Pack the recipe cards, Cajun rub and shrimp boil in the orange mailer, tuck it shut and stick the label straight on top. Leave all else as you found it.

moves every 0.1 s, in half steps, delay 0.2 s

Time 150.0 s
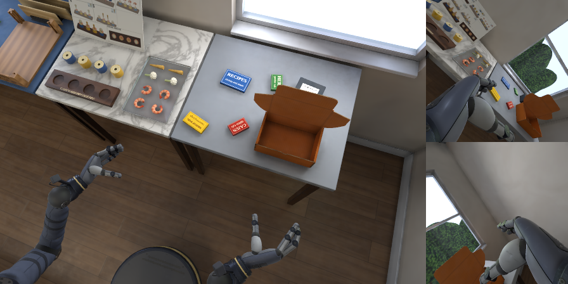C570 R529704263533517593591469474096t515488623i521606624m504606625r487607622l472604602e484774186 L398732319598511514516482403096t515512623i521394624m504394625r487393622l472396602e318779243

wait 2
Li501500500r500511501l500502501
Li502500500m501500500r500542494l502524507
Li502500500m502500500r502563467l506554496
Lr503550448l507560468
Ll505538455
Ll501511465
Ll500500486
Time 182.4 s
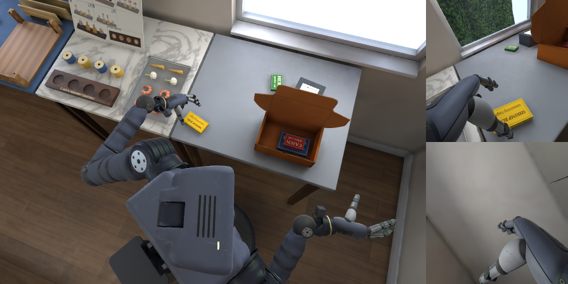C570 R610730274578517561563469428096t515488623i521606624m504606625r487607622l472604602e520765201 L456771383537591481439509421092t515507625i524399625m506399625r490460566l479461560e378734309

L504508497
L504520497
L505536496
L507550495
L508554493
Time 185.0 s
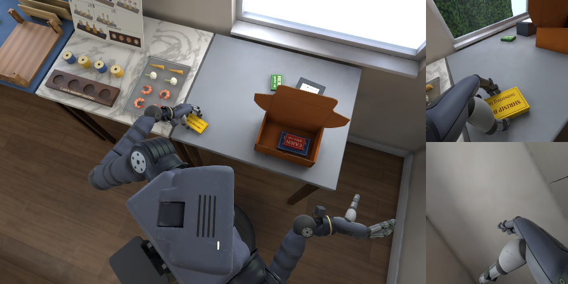C570 R610730274578517561563469428096t515488623i521606624m504606625r487607622l472604602e520765201 L459788381537591481439508422052t517489624i524422625m507422625r490460563l479461557e382740306

L502498501t500473496i499514498m499512498r500500497l500500498
L503492502t500475496i499512498m500510498r500499497l500500498
L515478502t500478497l500500498
L534460501t501480498i499510499m500509498r500499498l500499498
L560450499501502498500t501482498i499509499m500508498r500499498
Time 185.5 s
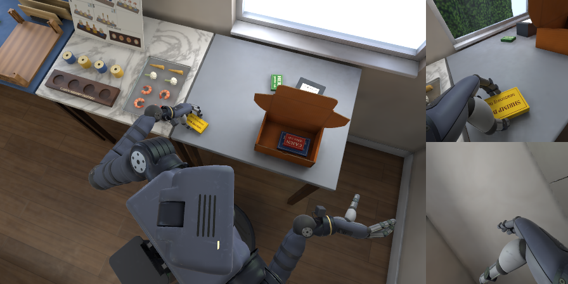C570 R610730274578517561563469428096t515488623i521606624m504606625r487607622l472604602e520765201 L459787381537591481439508421052t516489624i524422625m506422625r490460559l479460553e382740306

L585452499t501483498m500507498
L601456495r500499499l500499499
L606458490t502481498m500508498r500499499
L605458481t502480497i499510498m500509498
L604458473t502479497r499499499
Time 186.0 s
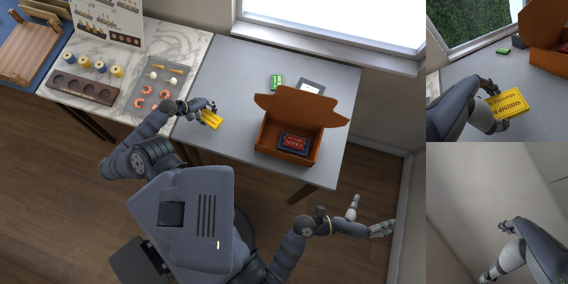C570 R610730274578517561563469428096t515488623i521606624m504606625r487607622l472604602e520765201 L480775381537591481438509422053t516490624i523422625m506422625r490458557l478459551e387744316

L600460464
L597462458500498500500t501478497i499511499e585544529
L592464450500496500500m499510498r500499500e591544517
L590466445500494500500
L588472441500490500500
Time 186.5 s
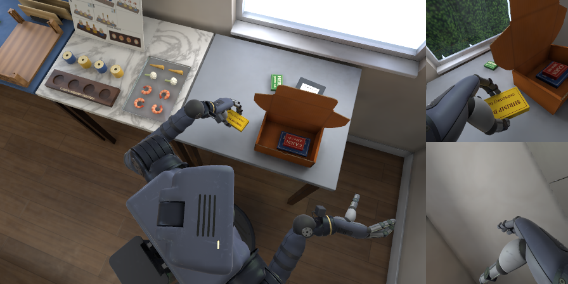C570 R610730274578517561563469428096t515488623i521606624m504606625r487607622l472604602e520765201 L506765373537591482439509421052t516489624i523422625m506422625r489457556l478458551e406755327

L590478441500488500500
L593482444500486500500
L599486450500484500500e609514490
L605492456500482500500t501479497m500509498e598498518
L609498465500482500500e591486542
